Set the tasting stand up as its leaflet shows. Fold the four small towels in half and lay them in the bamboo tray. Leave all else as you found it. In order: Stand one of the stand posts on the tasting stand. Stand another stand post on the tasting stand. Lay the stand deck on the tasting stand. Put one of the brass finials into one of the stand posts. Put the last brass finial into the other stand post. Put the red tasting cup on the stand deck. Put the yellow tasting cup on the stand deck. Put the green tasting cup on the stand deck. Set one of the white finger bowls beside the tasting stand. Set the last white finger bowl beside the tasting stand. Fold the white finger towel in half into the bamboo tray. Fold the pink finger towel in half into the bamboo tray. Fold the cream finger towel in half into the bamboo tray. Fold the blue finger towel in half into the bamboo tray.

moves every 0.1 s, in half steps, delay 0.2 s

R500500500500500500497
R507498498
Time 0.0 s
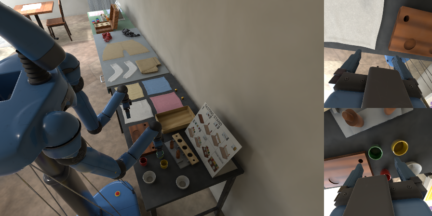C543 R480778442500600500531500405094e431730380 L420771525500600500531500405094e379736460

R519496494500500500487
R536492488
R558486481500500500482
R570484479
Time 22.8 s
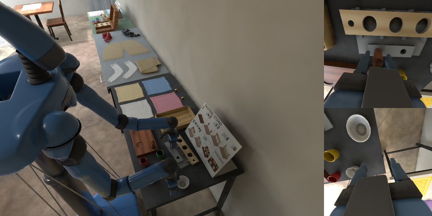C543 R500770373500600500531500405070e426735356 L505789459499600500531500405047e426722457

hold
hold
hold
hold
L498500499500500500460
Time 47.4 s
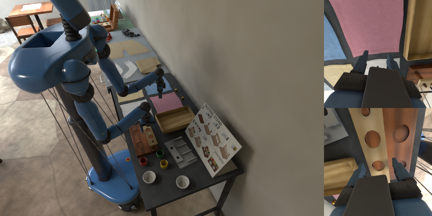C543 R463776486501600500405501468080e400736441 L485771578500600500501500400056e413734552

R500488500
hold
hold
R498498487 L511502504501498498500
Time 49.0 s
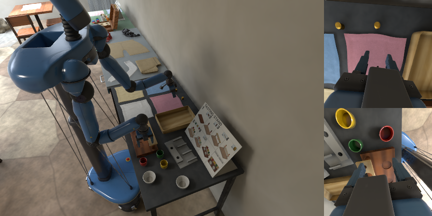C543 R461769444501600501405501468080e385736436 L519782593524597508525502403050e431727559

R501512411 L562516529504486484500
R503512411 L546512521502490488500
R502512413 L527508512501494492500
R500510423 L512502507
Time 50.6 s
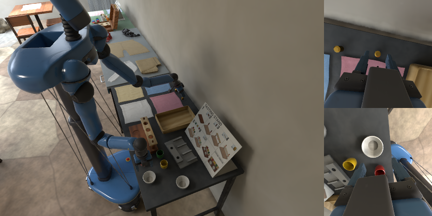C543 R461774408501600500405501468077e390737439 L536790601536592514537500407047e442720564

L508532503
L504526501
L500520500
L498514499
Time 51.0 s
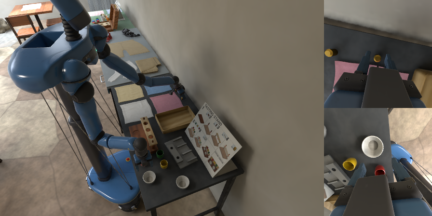C543 R461774408501600500405501468077e390737439 L538797602536592514537500407044e447717566

L500508500
hold
hold
hold
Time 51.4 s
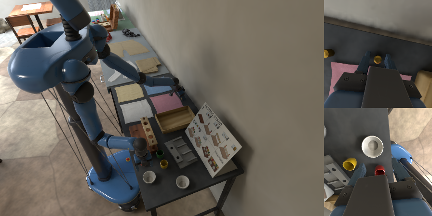C543 R461774408501600500405501468077e390737439 L538800602536592514537500407044e448716566

hold
L500500500500500500460
L500500500500500500460
L500498500500500500460
hold
L500500500500500500462
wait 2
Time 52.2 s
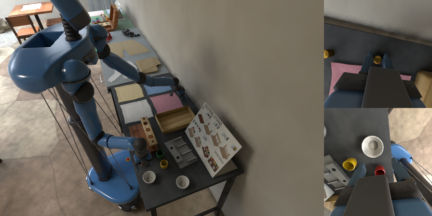C543 R461774408501600500405501468077e390737439 L538800602536592514537500407022e448716566

hold
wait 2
L498492499
L494482498
L491468497
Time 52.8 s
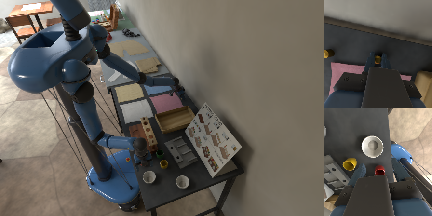C543 R461774408501600500405501468077e390737439 L538799602536592514536500407021e447716566

L485458495
L478452484500502500500
L472454471500506500500
L467458452500512500500
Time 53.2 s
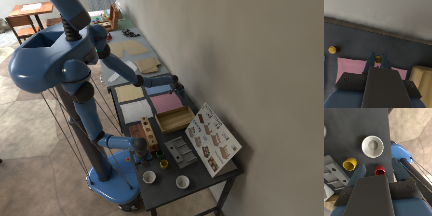C543 R461774408501600500405501468077e390737439 L535790600536592514536500407021e440722563

L460462434500516500500
L453464423500518500500
L452464421500518500500
L452466421500518500500
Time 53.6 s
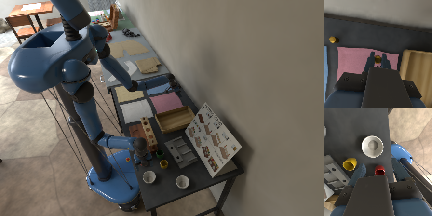C543 R461774408501600500405501468077e390737439 L526781586538592510526500403021e427730556

L452466421500520500500
L452466421499520502500
L453466419499520502500
L454470417500520500500
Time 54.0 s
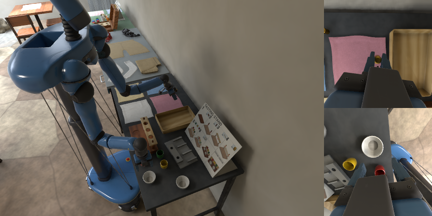C543 R461774408501600500405501468077e390737439 L515773569539592505512500401021e415734549

L456476416498520499500
L462486412497518501500
L466494407499518502500
L469498405500520500500
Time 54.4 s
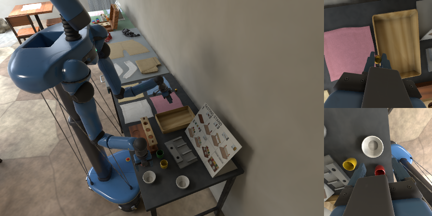C543 R461774408501600500405501468077e390737439 L505768550539592499497500400021e406736545

L469498405498520499500
L467498405497520501500
L469498405500520500500
L469498405500520500500
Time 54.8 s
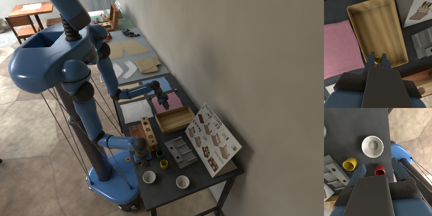C543 R461774408501600500405501468077e390737439 L498767529538592493483500402021e400736544

L467498405498520499500
L467498405497520501500
L469498405499520502500
L469498405500520500500
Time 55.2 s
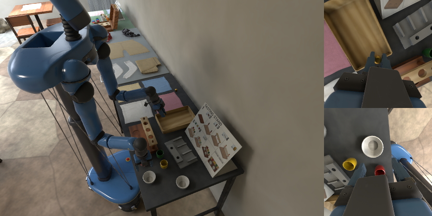C543 R461774408501600500405501468077e390737439 L491767508537592488468500405021e398737543

L467498405500520500500
L466498407499520502500
L468496407497520501500
L469496405498520499500
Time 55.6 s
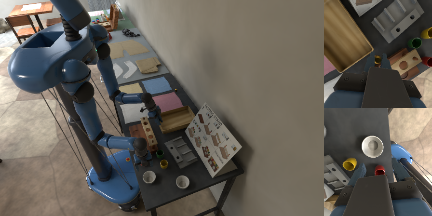C543 R461774408501600500405501468077e390737439 L483766487535592483454501411021e400736540

L469498405500520500500
L469498410499518502500
L472500419497516501500
L479506441498512499500
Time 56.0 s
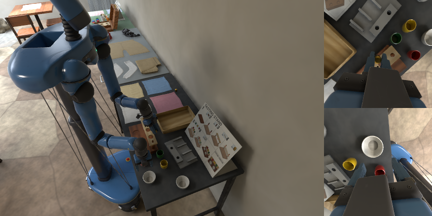C543 R461774408501600500405501468077e390737439 L477766467532592478442500418021e404735534

L486510467500508500500
L494508487
L499506497
L500504500
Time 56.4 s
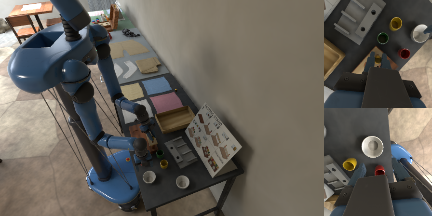C543 R461774408501600500405501468077e390737439 L473768458530592476437500422021e406735531

hold
L500500500
hold
hold
L500500500
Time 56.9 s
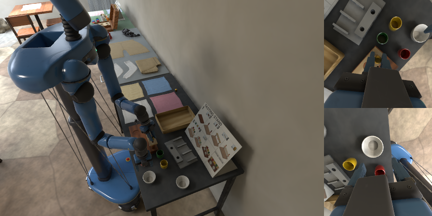C543 R461774408501600500405501468077e390737439 L473768458530592476437500422021e406735531

L500502500
L500506500
L500510500
L500510500
L500508500
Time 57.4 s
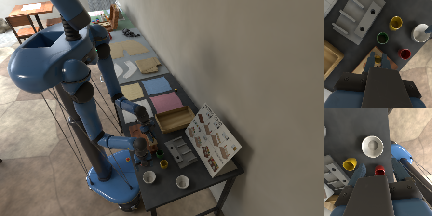C543 R461774408501600500405501468077e390737439 L473770458530592476437500422021e405735531

L500508500
L500510500
L500510500
L500508500
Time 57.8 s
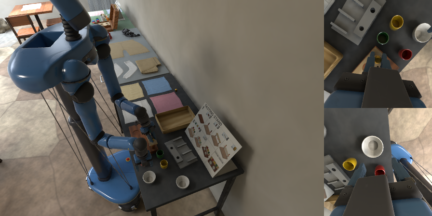C543 R461774408501600500405501468077e390737439 L474772458530592476437500422021e405735531

L500508500
L499508502
L499508502
L500506500
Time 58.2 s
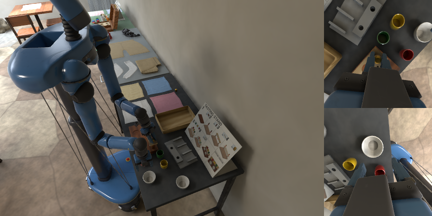C543 R461774408501600500405501468077e390737439 L474774458530592476437500422021e405735532

hold
L500504500
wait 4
L500506500
L500508500
L500510500
L500512500
hold
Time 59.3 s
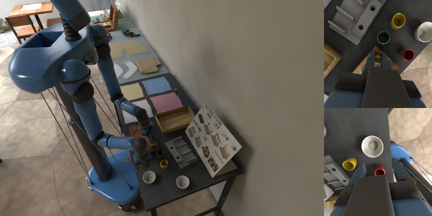C543 R461774408501600500405501468077e390736439 L474775458531592475437500422021e405735532

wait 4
L500510500
L500504500
L500500500
L500498500
L498494499
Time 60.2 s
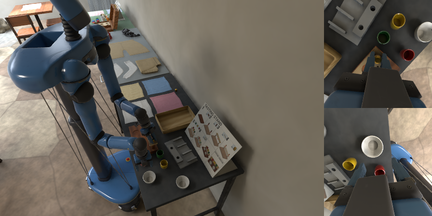C543 R461774408501600500405501468077e390737439 L474775458530592475437500422021e405735532

hold
hold
hold
hold
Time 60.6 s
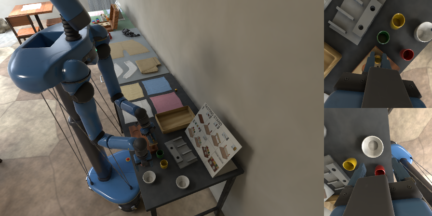C543 R461774408501600500405501468077e390737439 L473774458530592476437500422021e405735532

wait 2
L500500500
L500502500
L500504500
hold
L500502500
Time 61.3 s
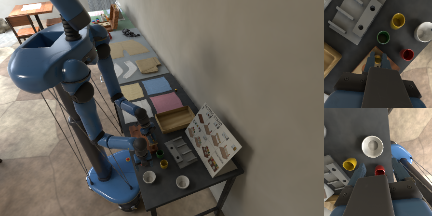C543 R461774408501600500405501468077e390737439 L473775458530592476437500422021e405735532

hold
hold
L500502500500500500504
hold
L500502500500500500519
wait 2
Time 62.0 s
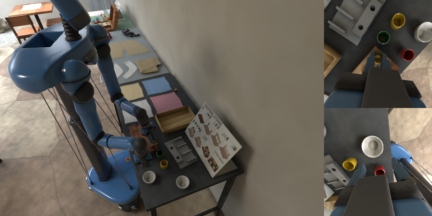C543 R461774408501600500405501468077e390737439 L473775458530592475437500422032e405735532

hold
L500498500500500500504
hold
L500494500
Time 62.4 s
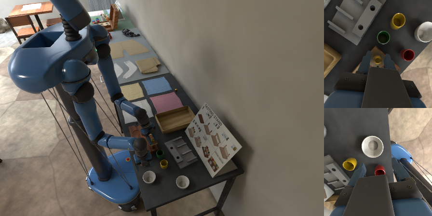C543 R461774408501600500405501468077e390737439 L474775457530592475437500422044e405735532

L500488500
L500476500
L500466500
L500466500
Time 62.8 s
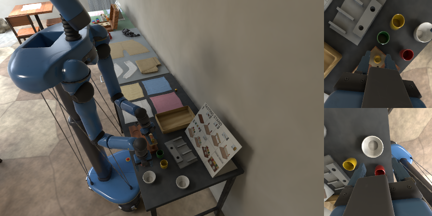C543 R461774408501600500405501468077e390737439 L474772458530592475437500422044e405735531

L499474502
L499484502
L500494500
hold
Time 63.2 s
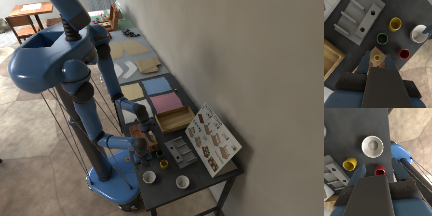C543 R461774408501600500405501468077e390737439 L474766458530592475437500422044e406735530

hold
hold
L503500516500498500500
L510500536500494500500
L518500562500486500500
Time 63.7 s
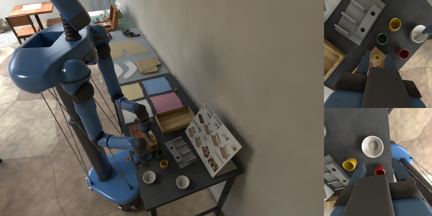C543 R461774408501600500405501468077e390737439 L474766459531592476437500422044e406735531

L524500585500482500500
L528500598500480500500
L529500600500480500500
L529502600500480500500
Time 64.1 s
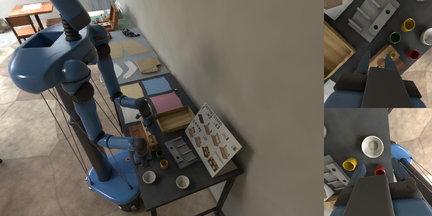C543 R461774408501600500405501468077e390737439 L479766476533592479448500415044e401736538

L529502600500478500500
L529500600503478499500
L529500600503480499500
L529500602500478500500
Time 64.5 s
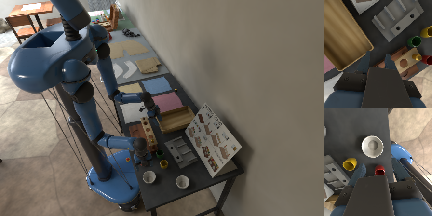C543 R461774408501600500405501468077e390737439 L485766499536592485462499408044e397737543

L529500602500478500500
L529500600503480499500
L529500600503478499500
L529500600502478501500
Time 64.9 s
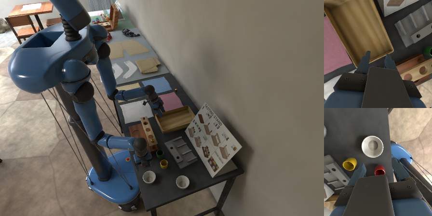C543 R461774408501600500405501468077e390737439 L492767522538592490477499403044e395737544

L529500600502480501500
L531500603501478498500
L531502603501478498500
L529502600502480501500
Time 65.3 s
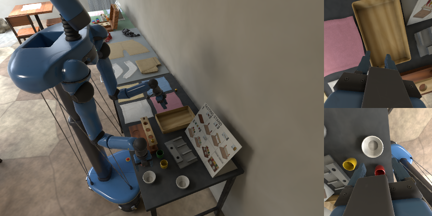C543 R461774408501600500405501468077e390737439 L498767544539592496493499400044e399737545

L528504598502480501500
L528512593502478501500
L527520589502480501500
L526524586503482499500
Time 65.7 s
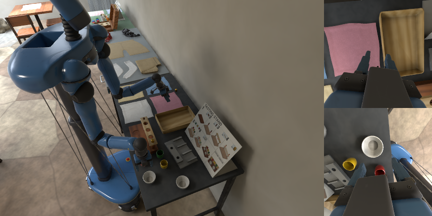C543 R461774408501600500405501468077e390737439 L504768566538592503509499400044e406736547

L524526585501480498500
L524526585500480500500
L525526584502482501500
L525526584503482499500
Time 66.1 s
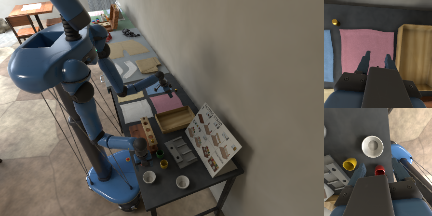C543 R461774408501600500405501468077e390737439 L509774585538592508523499403044e413734552

L523526583501480498500
L523526583500480500500
L524524585502480501500
L524524585503482499500
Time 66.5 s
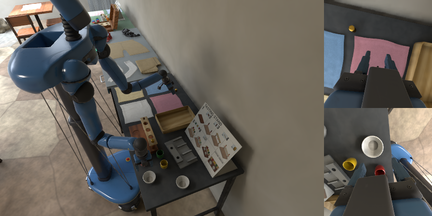C543 R461774408501600500405501468077e390737439 L514781604536592514537499407044e422731559

L523526583501482498500
L522526580500482500500
L522522574500482500500
L518516556502486501500
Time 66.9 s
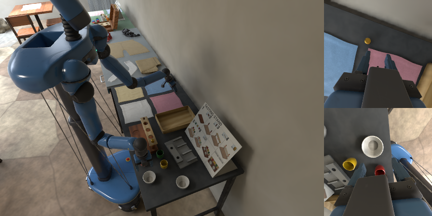C543 R461774408501600500405501468077e390737439 L519787623534592519550500413044e432725569

L510510536502492501500
L505504517
hold
hold
